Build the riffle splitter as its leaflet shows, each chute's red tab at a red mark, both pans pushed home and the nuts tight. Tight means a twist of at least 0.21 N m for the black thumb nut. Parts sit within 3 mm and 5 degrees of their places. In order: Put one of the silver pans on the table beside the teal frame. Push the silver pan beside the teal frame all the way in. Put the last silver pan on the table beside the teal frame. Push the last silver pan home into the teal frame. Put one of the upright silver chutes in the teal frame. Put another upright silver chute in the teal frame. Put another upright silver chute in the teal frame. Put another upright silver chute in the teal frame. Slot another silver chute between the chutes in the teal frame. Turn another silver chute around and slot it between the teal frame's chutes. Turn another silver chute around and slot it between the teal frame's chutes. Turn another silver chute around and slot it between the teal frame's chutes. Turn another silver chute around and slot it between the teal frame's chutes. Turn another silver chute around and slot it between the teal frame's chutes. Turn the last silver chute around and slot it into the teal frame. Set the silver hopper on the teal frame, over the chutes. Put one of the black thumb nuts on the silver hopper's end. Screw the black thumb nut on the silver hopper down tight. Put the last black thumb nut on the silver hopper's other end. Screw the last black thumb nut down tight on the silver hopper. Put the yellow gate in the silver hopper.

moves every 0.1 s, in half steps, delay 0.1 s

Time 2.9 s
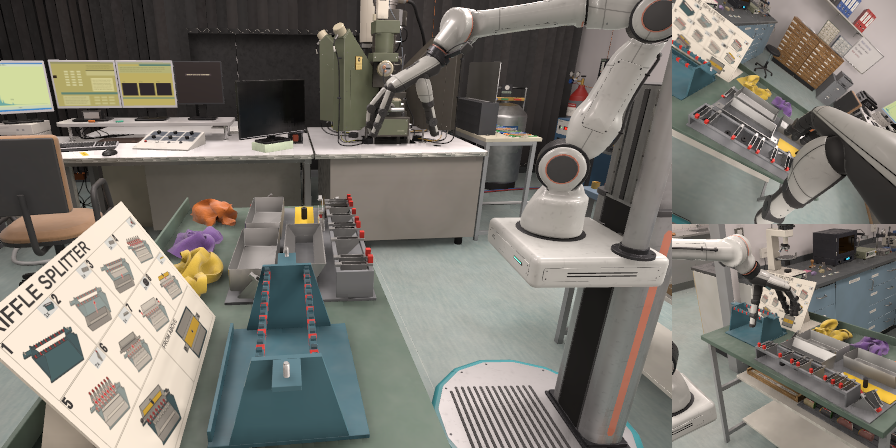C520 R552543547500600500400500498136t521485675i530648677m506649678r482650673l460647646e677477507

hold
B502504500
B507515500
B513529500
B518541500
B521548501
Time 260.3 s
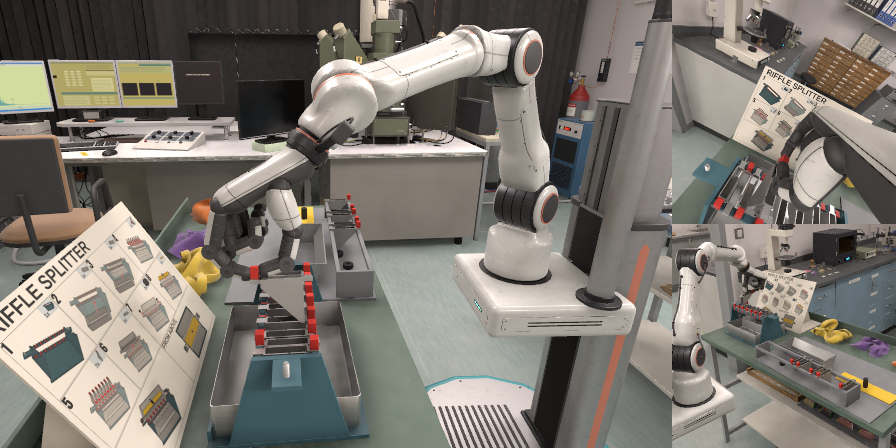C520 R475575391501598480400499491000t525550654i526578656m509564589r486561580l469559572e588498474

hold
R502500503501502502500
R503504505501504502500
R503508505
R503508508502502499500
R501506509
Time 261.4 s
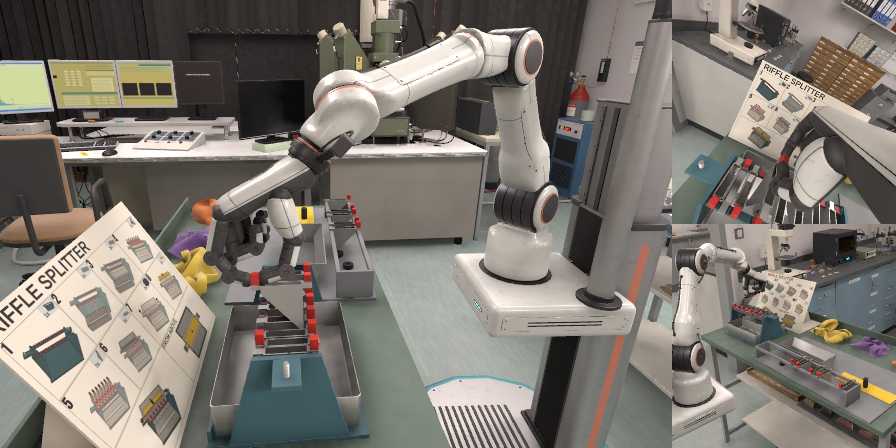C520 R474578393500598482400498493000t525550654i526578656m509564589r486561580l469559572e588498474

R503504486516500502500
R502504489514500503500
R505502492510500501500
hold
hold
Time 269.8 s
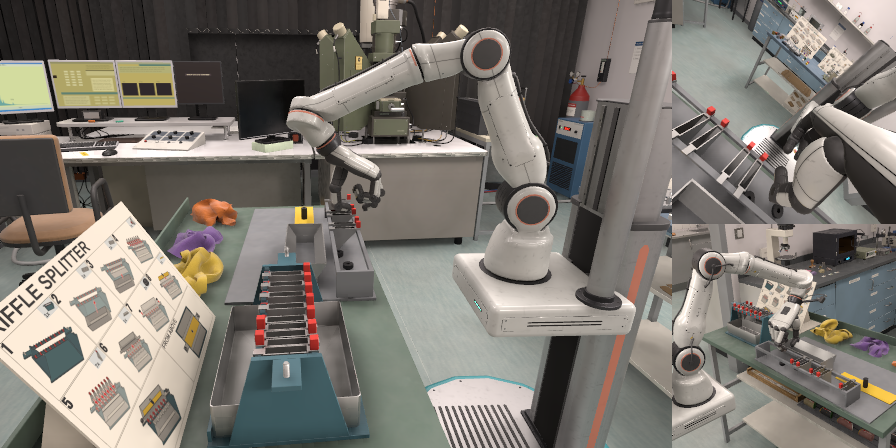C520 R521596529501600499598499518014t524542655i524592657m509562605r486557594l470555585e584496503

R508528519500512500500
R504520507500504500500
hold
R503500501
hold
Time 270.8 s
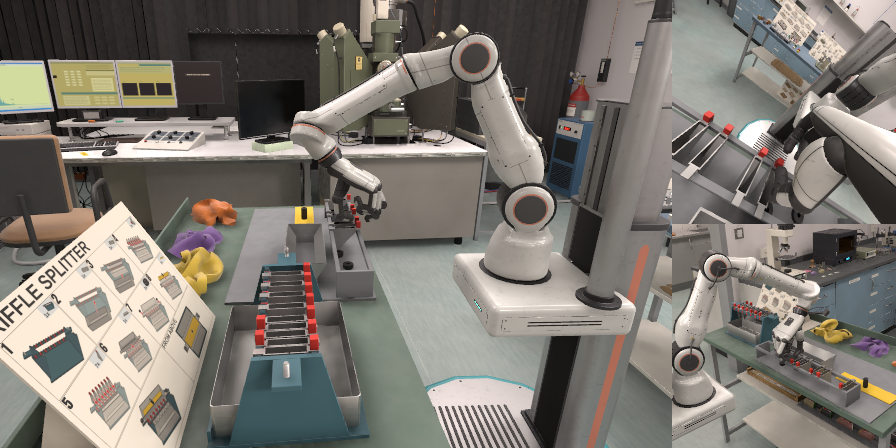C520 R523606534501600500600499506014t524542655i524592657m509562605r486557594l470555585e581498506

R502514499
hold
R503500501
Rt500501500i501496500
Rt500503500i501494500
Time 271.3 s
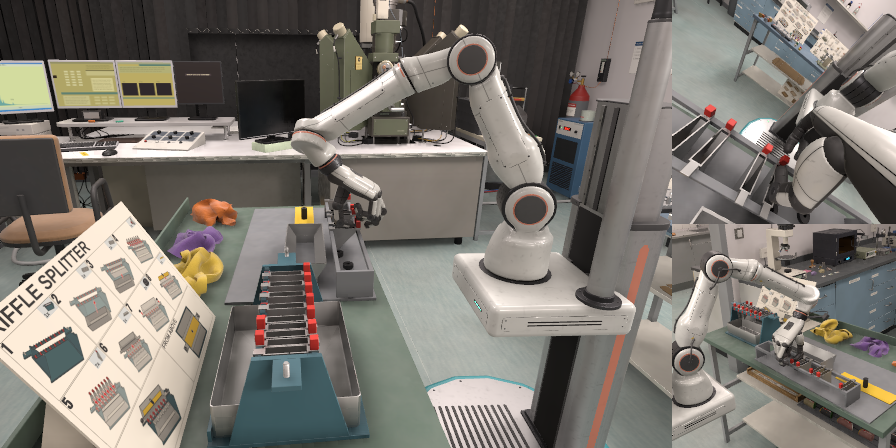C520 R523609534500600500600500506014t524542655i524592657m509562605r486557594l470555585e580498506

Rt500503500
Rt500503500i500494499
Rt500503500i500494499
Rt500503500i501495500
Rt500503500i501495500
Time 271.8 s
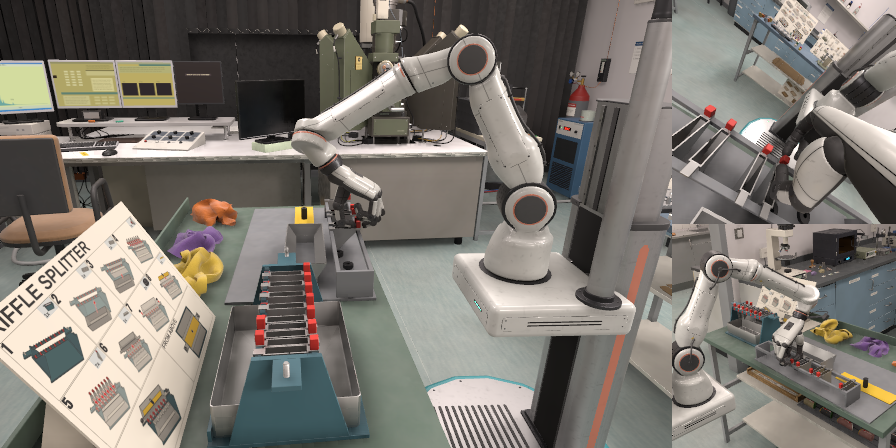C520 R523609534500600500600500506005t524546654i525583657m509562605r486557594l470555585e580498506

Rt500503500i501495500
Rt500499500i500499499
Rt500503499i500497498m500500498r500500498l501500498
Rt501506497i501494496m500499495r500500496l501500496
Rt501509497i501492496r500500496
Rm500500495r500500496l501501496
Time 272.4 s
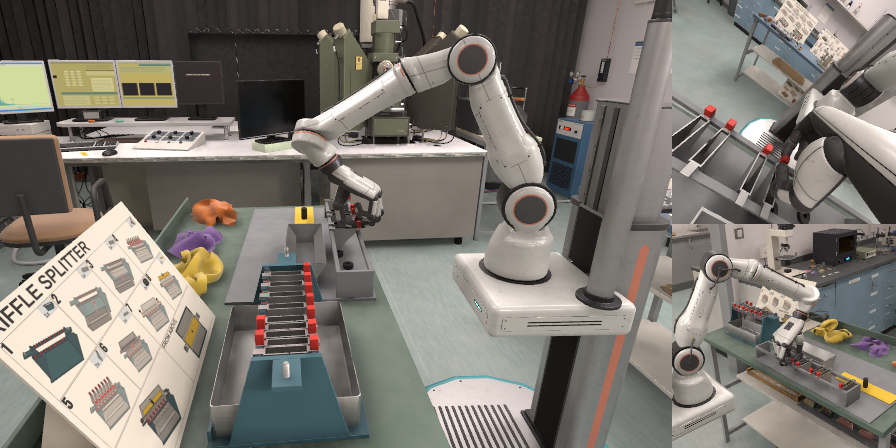C520 R523609534500600500600500506002t525548654i526580656m509562603r486557592l470556583e580498506

Rt501509497i502491496m500500495r500500496l501501496
Rm500500496r500501496
Rm500500496r500501496l500501497
Rt501509496m500500496r500501496l500501497
R500496500m500500496r499501496l500501497
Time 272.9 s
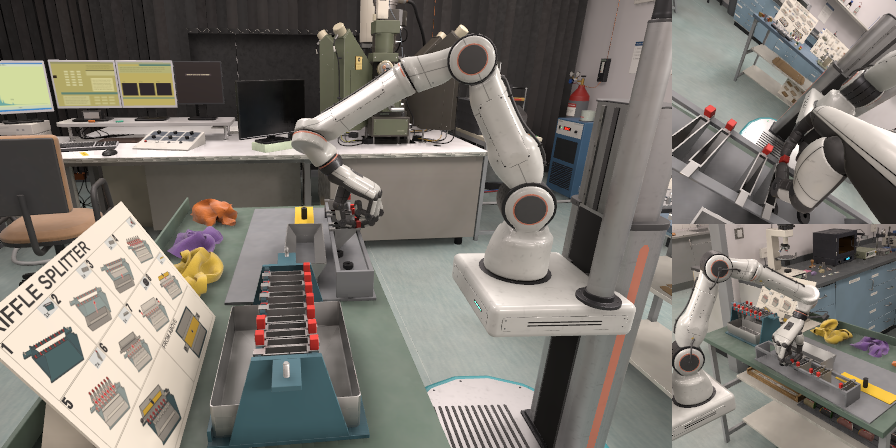C520 R523609534500600500600500506001t525548654i527579657m509561595r486558585l470557577e580498506

R500482500m500501496r499501497l500501497
R503462501
R503440501t501509496i501492496m500502498r500502498l500501498
R502422499500498500500
R498418489500492500500
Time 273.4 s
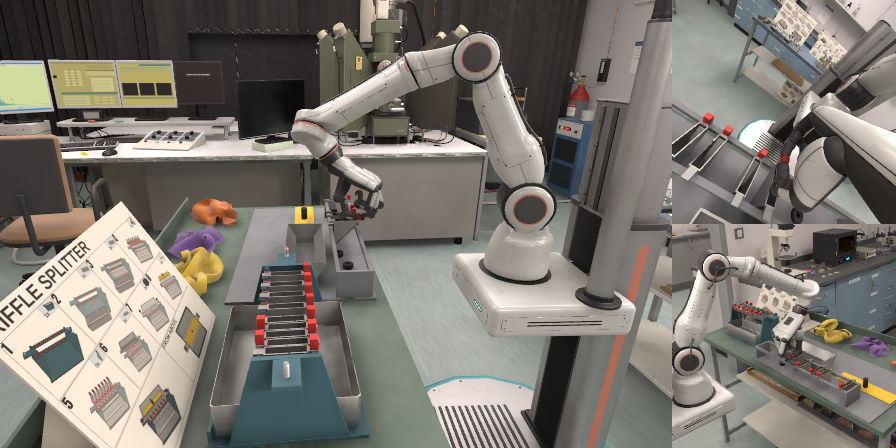C520 R523602534500600500600500506000t525550653i527578656m509563590r486559580l469559573e583497505

R495424477502484499500t501508497r499502499
R490428466503474501500
R487432458503468501500
R485434455503464498500
R484436453503462498500
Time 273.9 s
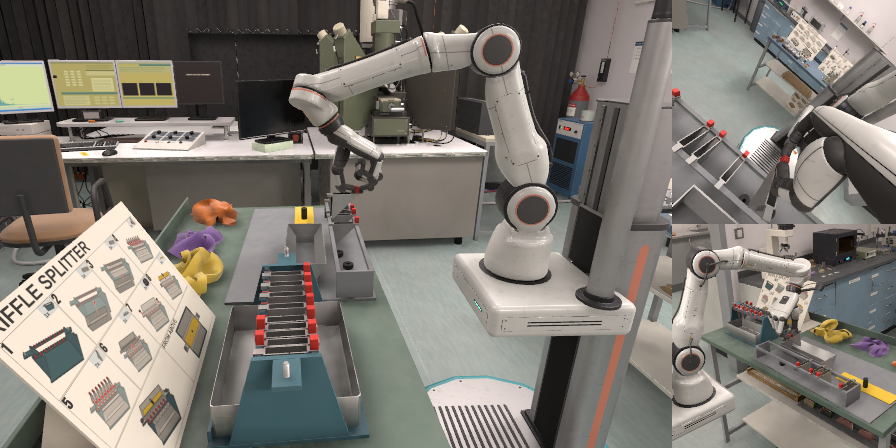C520 R520581527499600500597501525000t524550654i527578656m509564589r485561579l469559572e590494501

R482442450503464501500
R481446445503464501500
R480452439503462501500
R480464437501462502500
R482474443501464502500
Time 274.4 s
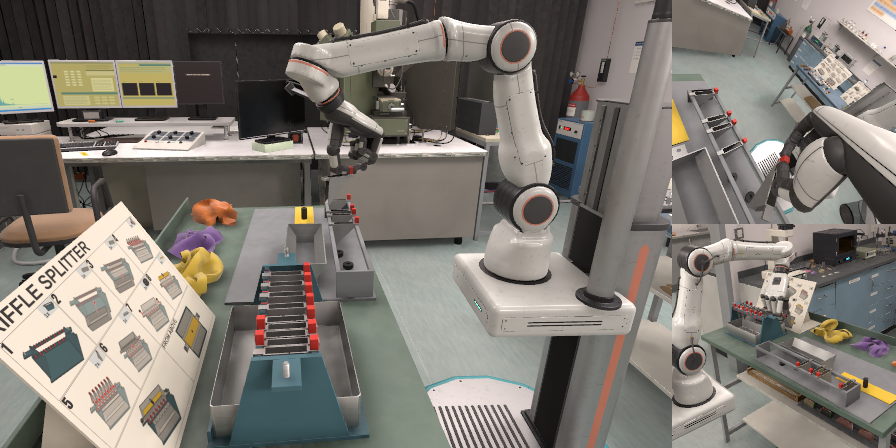C520 R515566513498600503582500557000t524550654i527578656m509564589r485561579l469559572e594492496

R484482453501464502500
R485486455501462502500
R487486454501462502500
R486488452500464504500
R485492450500464504500
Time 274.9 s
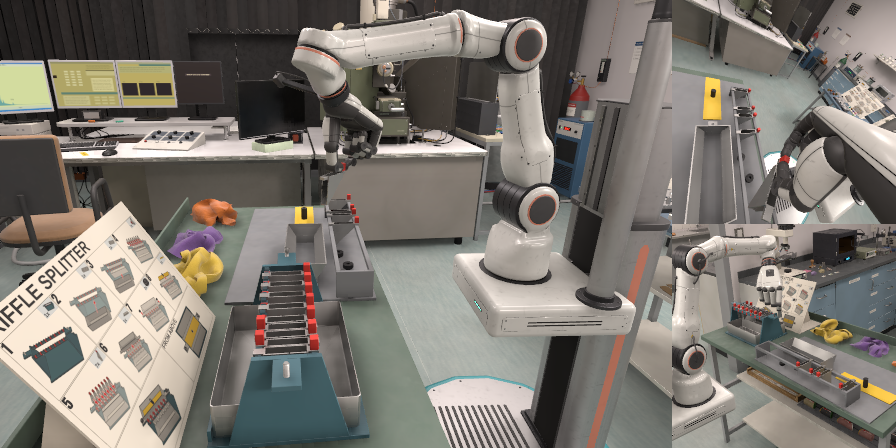C520 R510561499497600504557499582000t524550654i527578656m509564589r485561579l469559572e597492492

R483496449499464503500
R482496447499462503500
R481496445499462506500
R483498444499464506500
R483498444498464504500
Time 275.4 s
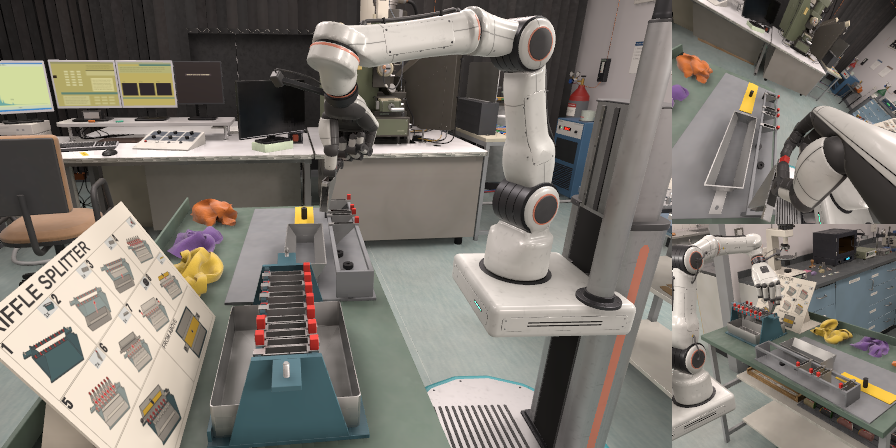C520 R504560484494600503525499597000t524550654i527578656m509564589r485561579l469559572e600491489

R481498445498464504500
R481498445498462504500
R481498445498462504500
R482498447498464504500
R482498447498464504500
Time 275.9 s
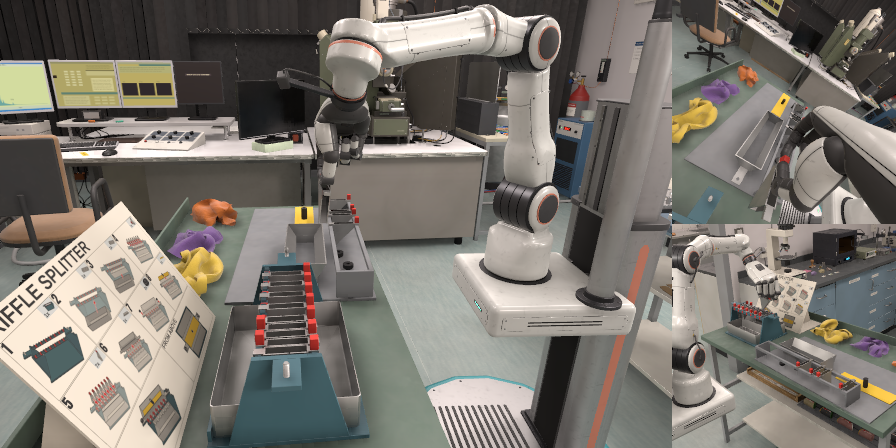C520 R499560468491600500490499599000t524550654i527578656m509564589r485561579l469559572e602491488

R482498447496464505500
R481498445496462505500
R481498445496462505500
R481498445496462505500
R480498446496462505500
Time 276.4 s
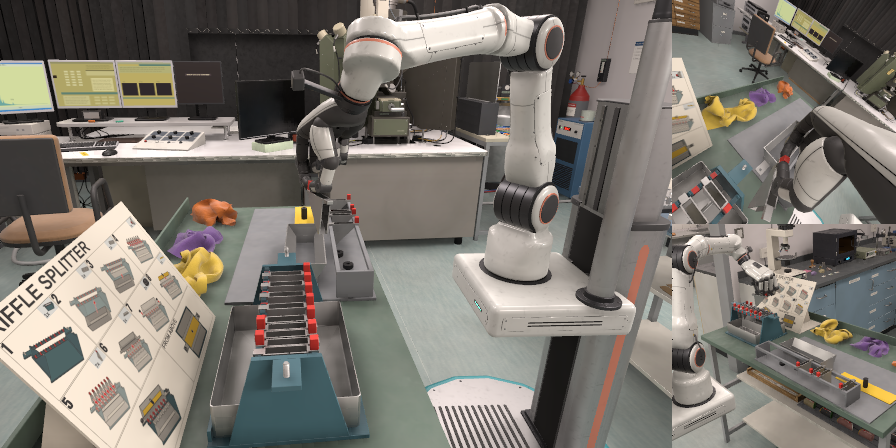C520 R493560453490599496457499590000t524550654i527578656m509564589r485561579l469559572e603491487

R481498448495464503500
R483498452495464503500
R481498453496462505500
R482500454496464505500
R483500456495464503500
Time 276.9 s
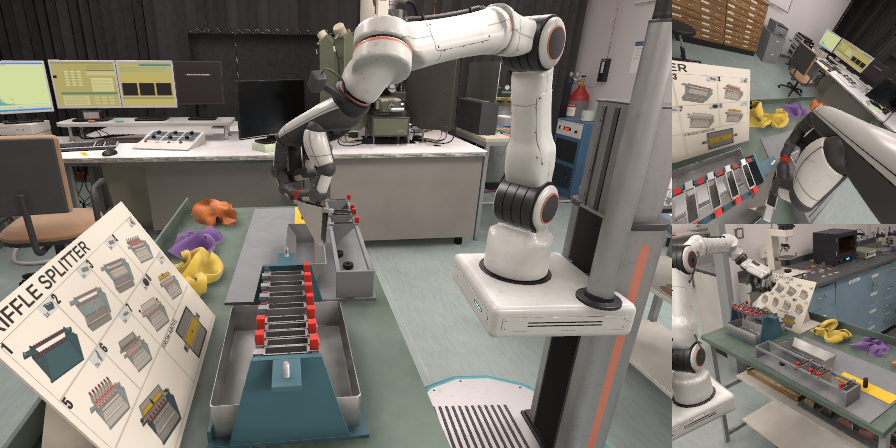C520 R487560438490599491428499569000t524550654i527578656m509564589r485561579l469559572e604491486

R483502459495464503500t502508497
R483502459495462503500
R481506448495462503500
R475510440495464503500
R474516434494464502500
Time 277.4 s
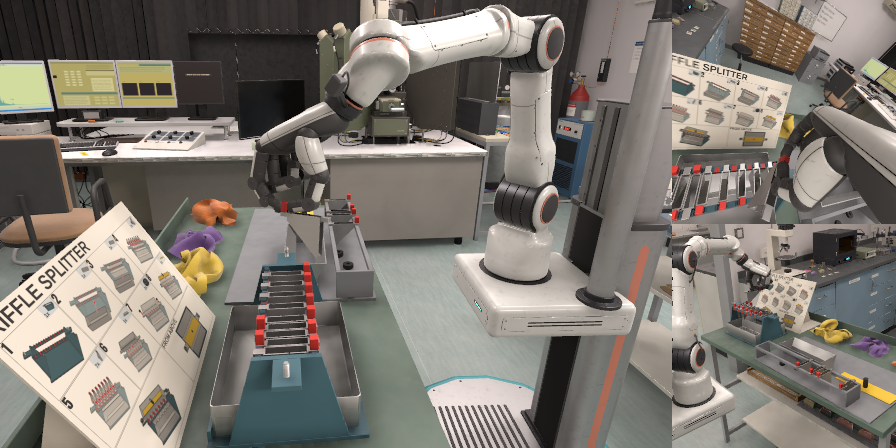C520 R482562424493599487408499540000t525550654i527578656m509564589r485561579l469559572e603491485

R474520438494464502500
R476522444494464502500
R478524448494464502500
R482524457494466502500
R484524465494470502500
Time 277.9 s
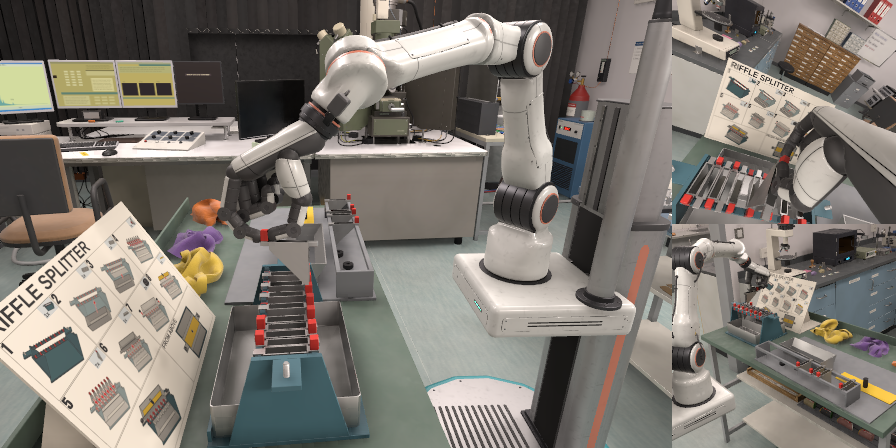C520 R476568406499599483400500506000t525550654i527578656m509564589r485561579l469559572e594494480

R489526479494484502500
R495528492
R500518500497500502500
hold
hold
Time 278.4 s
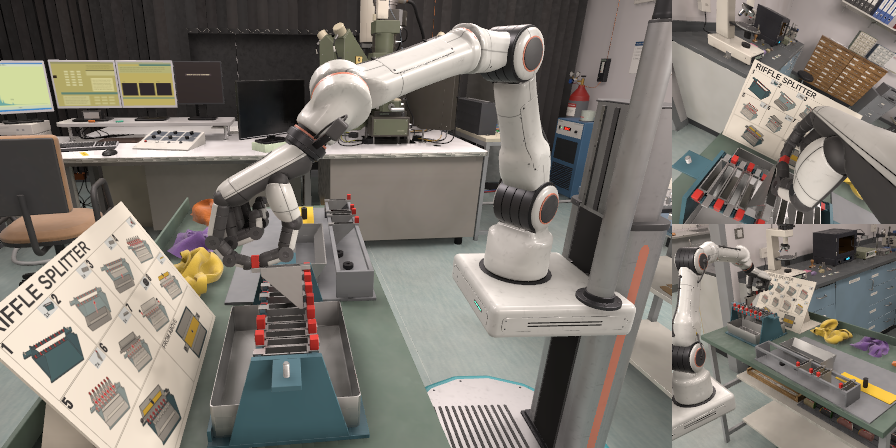C520 R473575400501598481400499492000t525550654i527578656m509564589r485561579l469559572e590496478

hold
hold
hold
R502496503
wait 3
R502502503500502500500
R503508505502504499500
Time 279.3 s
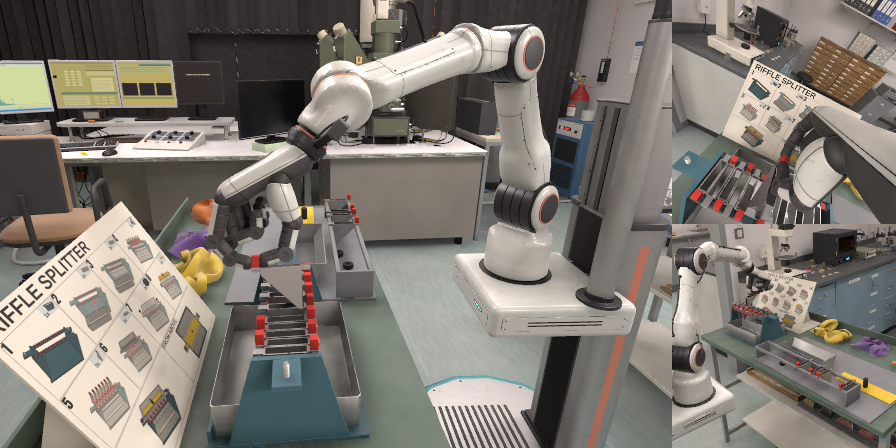C520 R473575400500598480400499492000t525550654i527578656m509564589r485561579l469559572e591496478

R503510508
R501508509500502500500
R501506509
R502504506
R502504506503500501500
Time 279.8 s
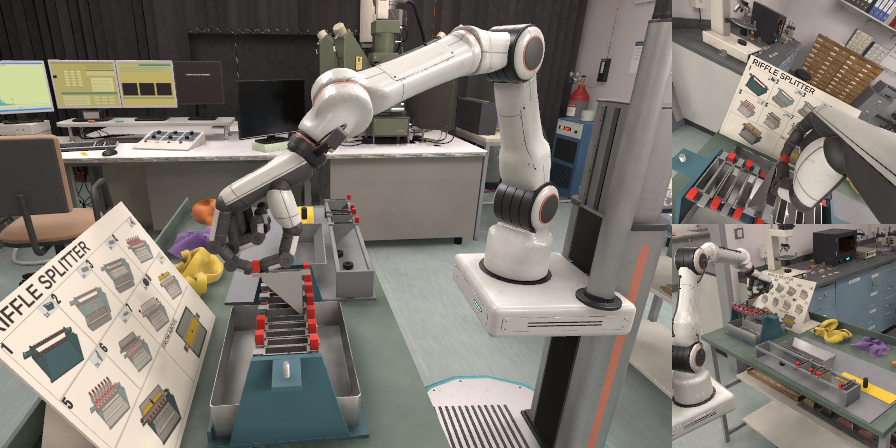C520 R473578402500598481400499495000t525550654i527578656m509564589r485561579l469559572e590496478

R502504503
R504504495508500502500
R505506490516500502500
R503506486516500502500
R502504489513500501500
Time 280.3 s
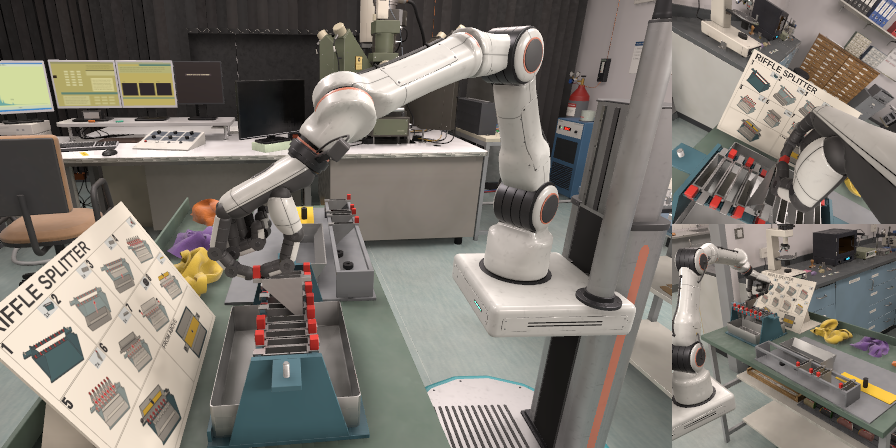C520 R474580401499599489400499495000t525550654i527578656m509564589r485561579l469559572e589497476

hold
hold
hold
R502502499504500500500
R503508493510500501500
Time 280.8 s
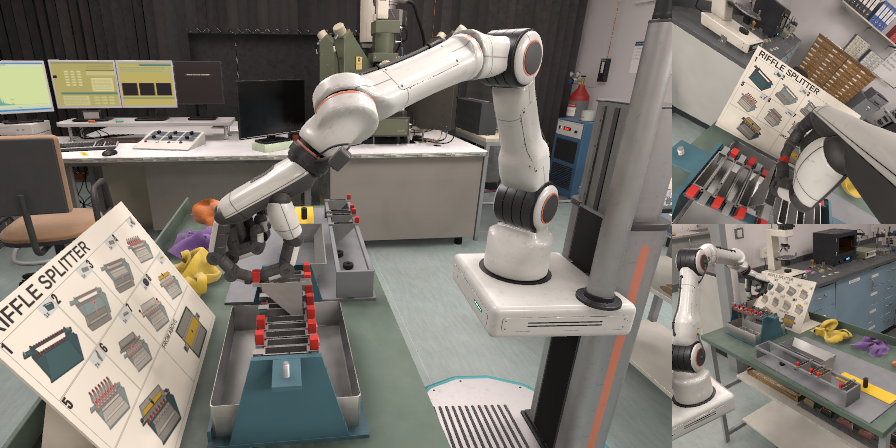C520 R474580400499600493400499495000t525550654i527578656m509564589r485561579l469559572e588498474

R502516489513500501500
R503522491516500502500
R506528494
R506532498
R507530503500500500500
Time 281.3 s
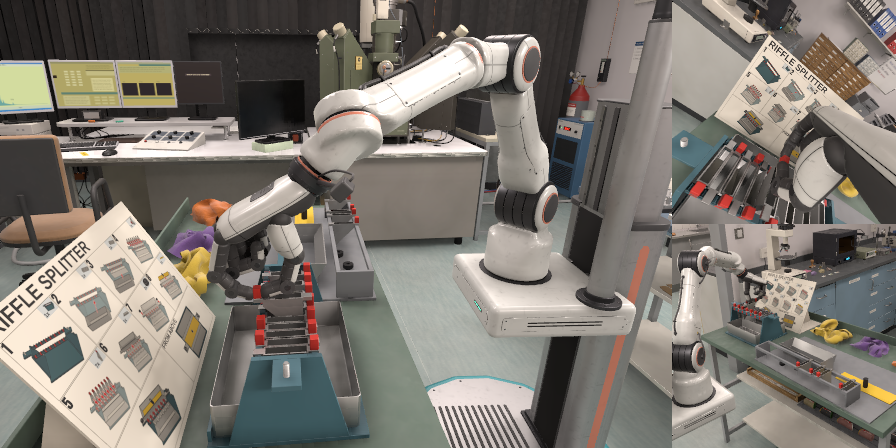C520 R474587398498600504400499495000t525550654i527578656m509564589r485561579l469559572e585501469

R508522505
R507516503
R504510502
R502510503
R502510503
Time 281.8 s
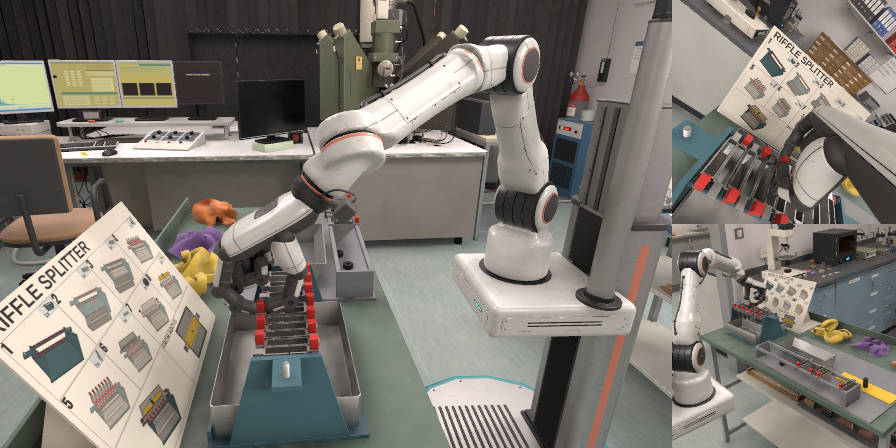C520 R475593398498600504400498494000t525550654i527578656m509564589r485561579l469559572e585501468

hold
hold
R501498502
hold
hold
hold
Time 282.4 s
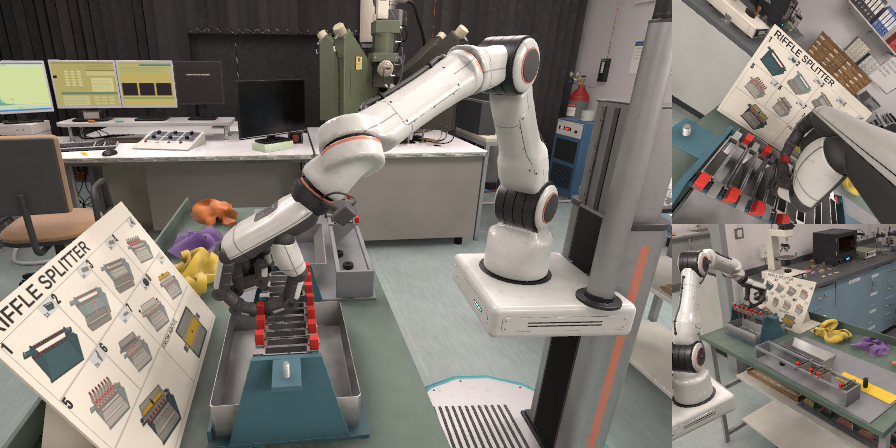C520 R475593398498600504400499494000t525550654i527578656m509564589r485561579l469559572e585501468

Rt501505499i500495498
Rt500501500i500499500
Rt500499500i500501500
Rt500498500i500502500
Rt500498500
Rt500497500i500502500r501500500l499500500
Rt500492500i499509499m500499505r501498503l500498503
Rt500491501i499509500m500499508r501499505l500498504
Rt500491502m500500508r500496506l501498508
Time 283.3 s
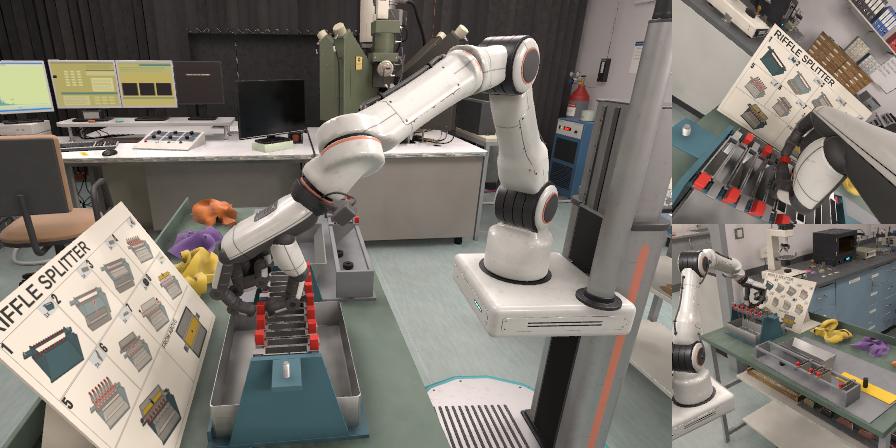C520 R475593398498600504400499494007t525546653i526584656m509563591r486560580l468559573e585501468

Ri499502500m500500508r499498508l501500505
R504494502t499496502m500499507r499500506l501500502
R504480502m500499506r500500506l501500502
R504470507500504500500t499497501i500501500r500500503l500500502
R509466521500512500500t500503499r500500503l500500502
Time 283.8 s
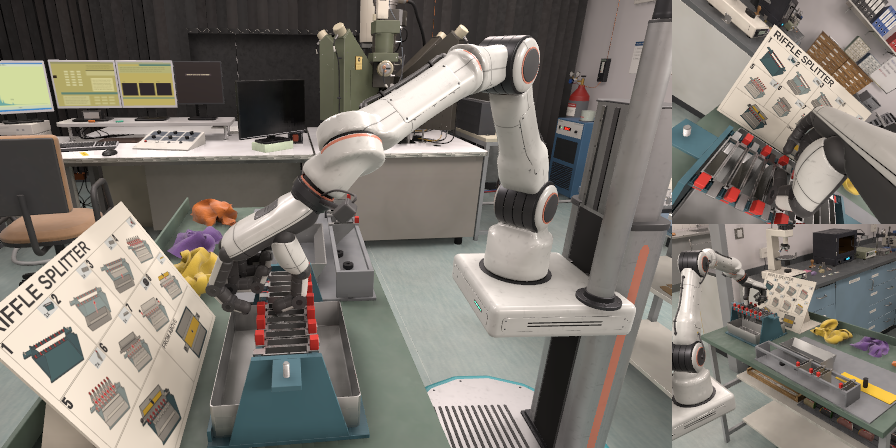C520 R475592398499600504400499494018t524537655i525590656m509562604r486558591l469557580e585501468

R511472536500520500500t501505499i500501500r500500502l500500502
R517478551500530500500
R520482563500536500500t500503500l501499502
R522482571500538500500
R526484576502538499500
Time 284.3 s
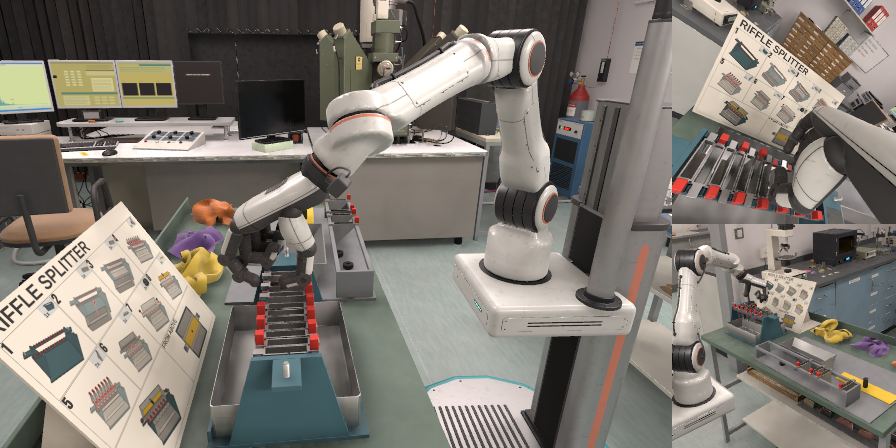C520 R478585408499600503401499516014t525541655i525592657m509562605r486557594l469556583e589498472

R525488579502538499500
R523492576502540499500
R521494565503540498500
R519496555503538498500
R518498553503538498500
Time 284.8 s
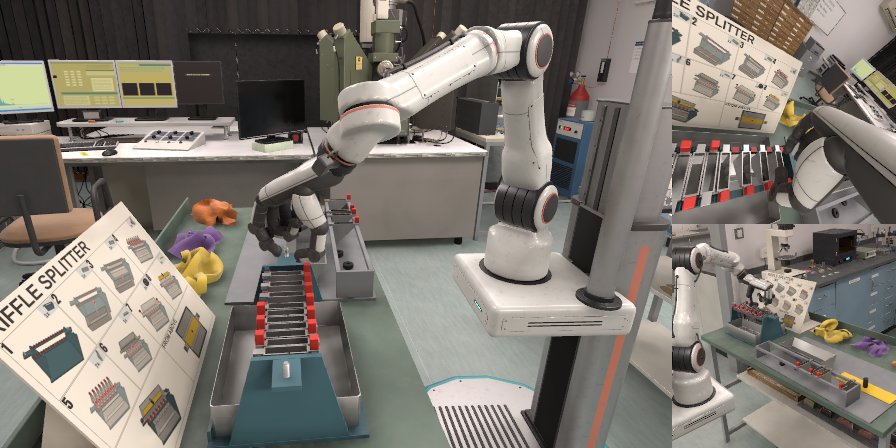C520 R485583428500600502414499551014t524542655i525592657m509562605r486557594l470556584e594495477

R518498557502538499500
R518498560502540499500
R519496562502538499500
R520498563502538499500
R521498565502540499500
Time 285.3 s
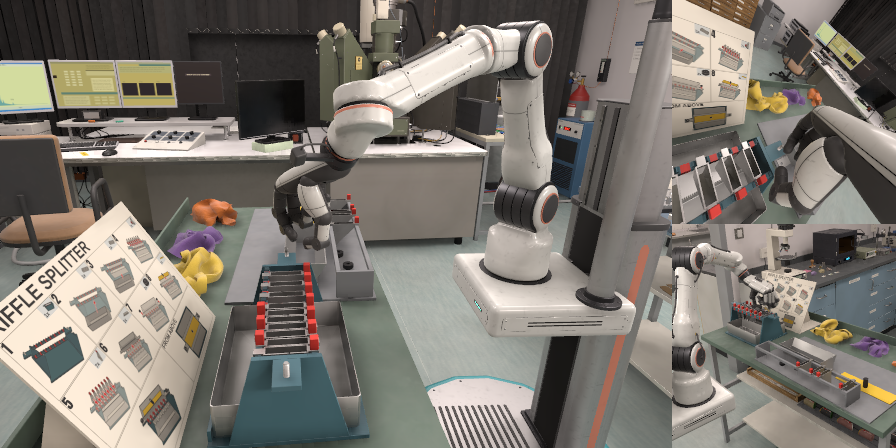C520 R489582442501600502437499578014t524542655i525592657m509562605r486557594l470556584e595494479

R522500567503540498500
R521500565503538498500
R519500566502538499500
R520498568502540499500
R522498567502540499500
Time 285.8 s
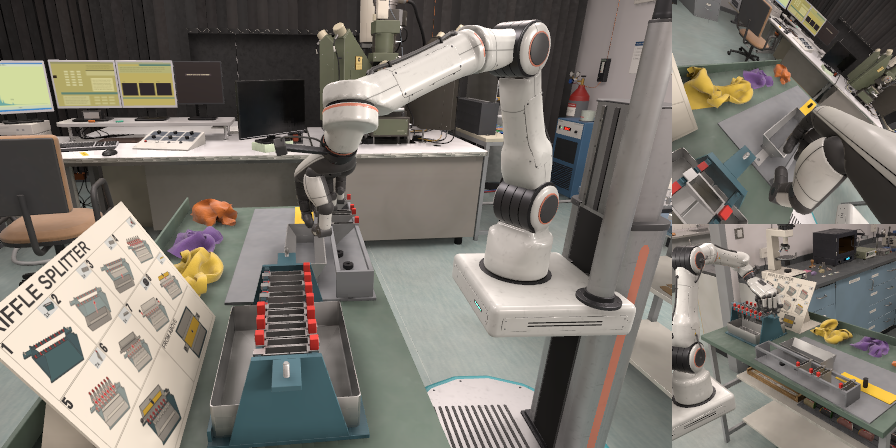C520 R495582460501600502469499595014t524542655i525592657m509562605r486557594l470556584e595494482

R521498565502538499500
R521500565501538497500
R520500568501540497500
R520498568502540499500
R522498567502538499500
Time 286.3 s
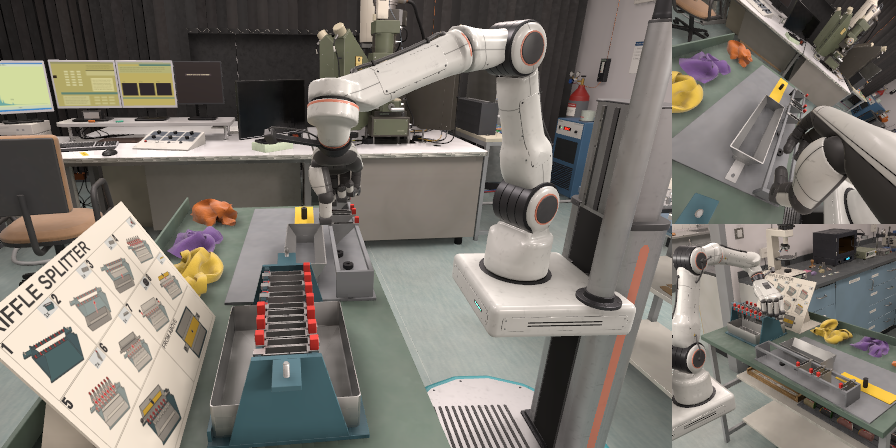C520 R500582477502600500506499600014t524542655i525592657m509562605r486557594l470556584e594493486

R522500567502540499500
R522500567502540499500
R521500565502538499500
R521500565502538499500
R520500563502538499500
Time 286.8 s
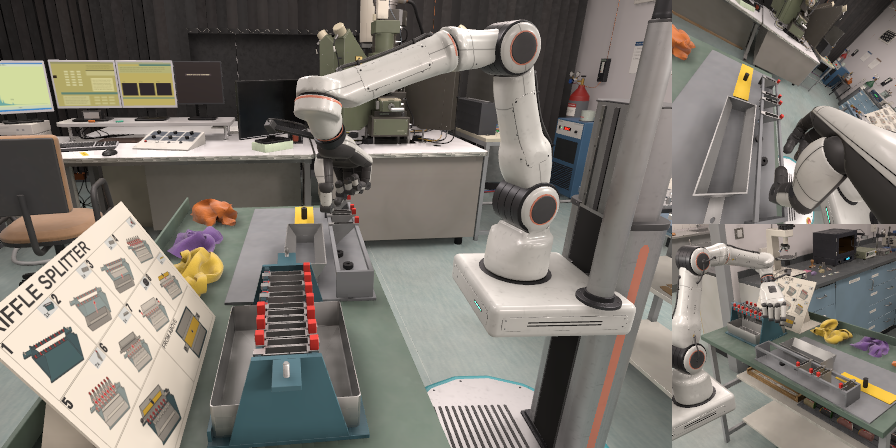C520 R506582494502600500541500591014t524542655i525592657m509562605r486557594l470556584e593493490

R520502561502538499500
R519504559502540499500
R517504556502538499500
R517506551502538499500
R519508555502538499500
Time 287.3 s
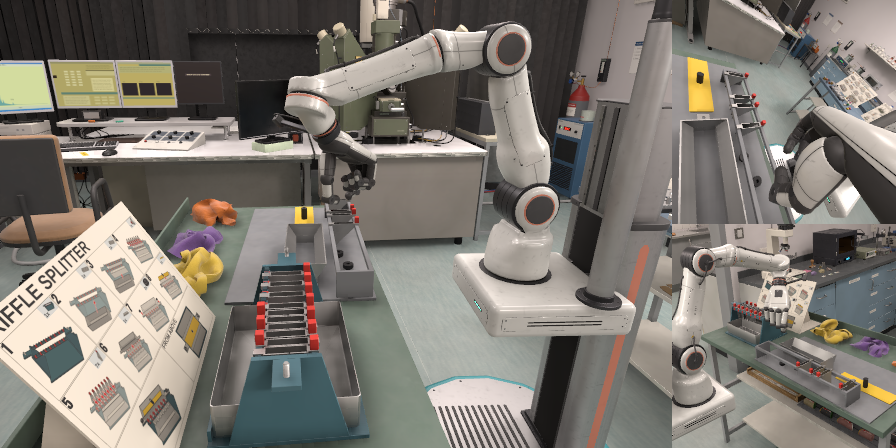C520 R511582510501600500571499571014t524542655i525592657m509562605r486557594l470556584e590494494

R521514562499538498500
R524520570500538500500
R525528572502538499500
R524536570502538499500
R522542567500538500500
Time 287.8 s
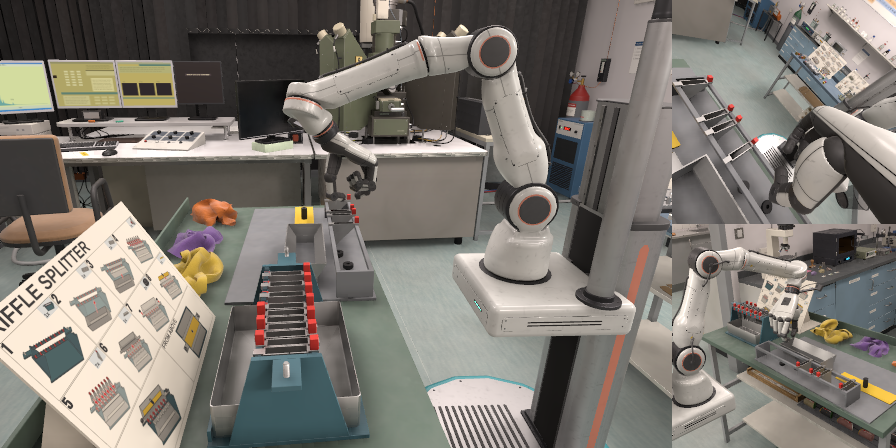C520 R517587527502600499592499540014t524542655i525592657m509562605r486557594l470556584e586495500

R521542558500536500500
R518540550503532501500
R513536539503526501500
R510532522500514500500
R505524511500506500500
